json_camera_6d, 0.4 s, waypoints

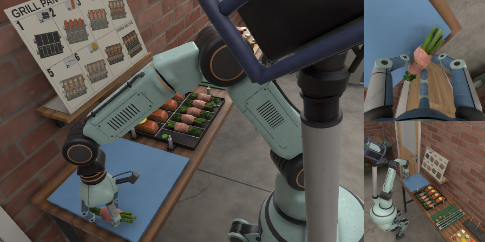R -197 256 725, 7 83 56, -26 55 -79, 39, tips 0 -33 147, 21 12 147, -22 12 147. Base. Camera 692, -10 -78 -62
{"arm": {"position": [-0.197, 0.256, 0.725], "rotation": [0.963, 0.085, -0.255, -0.258, 0.554, -0.791], "gripper": 0.039, "thumb": [0.000, -0.033, 0.147], "index": [0.021, 0.012, 0.147], "middle": [-0.022, 0.012, 0.147]}, "base": [0.000, 0.000, 0.000]}

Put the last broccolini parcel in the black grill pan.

{"arm": {"position": [-0.141, 0.145, 0.796], "rotation": [0.944, 0.128, -0.305, -0.324, 0.550, -0.770], "gripper": 0.025, "thumb": [0.000, -0.027, 0.145], "index": [0.018, 0.008, 0.145], "middle": [-0.018, 0.008, 0.145]}, "base": [0.000, 0.000, 0.000]}
